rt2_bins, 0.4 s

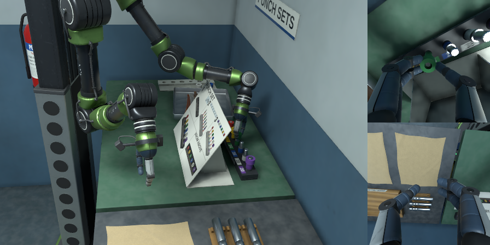R 307 -479 1098, 0 0 -100, -37 93 0, 34, tips 0 -26 146, 12 25 147, -12 25 147. L 618 74 916, 0 0 -100, -31 -95 0, 23, tips 0 21 145, 12 -20 147, -12 -19 146. Base. Camera 453 -1310 1798, -5 85 -52, 100 8 4

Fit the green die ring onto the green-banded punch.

0 128 128 128 128 128 128 186 128 128 128 128 128 128 128 128 128 128 128 124 128 128 128 238 128 128 128 128 128 128 128 128 128 128 128 128
